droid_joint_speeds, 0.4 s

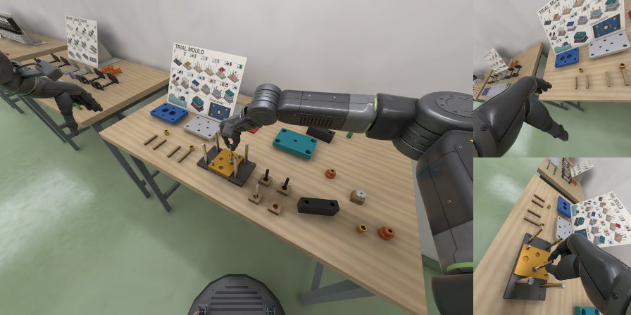R joints 97 25 -97 96 74 -52 34, 511 19 118, 1 0 -100, 71 70 0, 0, tips 15 39 124, 16 57 125, 7 45 62, -10 42 56, -22 42 51. L joints 88 72 -67 93 77 -75 19, 518 440 224, 0 0 -100, -100 -1 0, 96, tips 15 12 123, 21 -106 124, 4 -106 125, -13 -107 122, -28 -104 102. Torso joints 298. Base. Head 0 46. Camera 91 2 527, 67 0 -74, 0 -100 0

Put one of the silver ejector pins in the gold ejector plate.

[-0.02, 0.00, -0.01, 0.00, -0.02, 0.01, 0.01, 1.00, 0.003, 0.000, 0.000, 0.000, 0.000, 0.000, 0.000, 0.000, 0.000, 0.000, 0.000, 0.000, 0.000, 0.000, 0.000, 0.00, 0.00, 0.00, 0.00, 0.00, 0.00, 0.00, 0.00, 0.000, 0.000, 0.000, 0.000, 0.000, 0.000, 0.000, 0.000, 0.000, 0.000, 0.000, 0.000, 0.000, 0.000, 0.000, 0.000, 0.000, 0.000, 0.000, 0.00, 0.00]
